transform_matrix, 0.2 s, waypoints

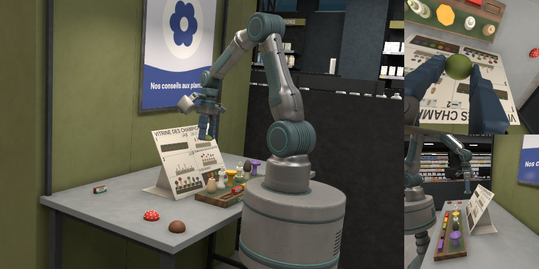R 472 -209 241, 3 11 -99, 17 98 11, 53. Base. Camera -337 1403 569, 44 -88 -17, -89 -46 7
matrix: -0.985 0.169 0.030 0.472 0.171 0.979 0.110 -0.209 -0.011 0.114 -0.993 0.241; gripper: 0.053
base: 0.000 0.000 0.000

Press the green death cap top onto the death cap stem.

matrix: -0.988 0.153 0.017 0.436 0.154 0.982 0.105 -0.249 0.000 0.107 -0.994 0.224; gripper: 0.043
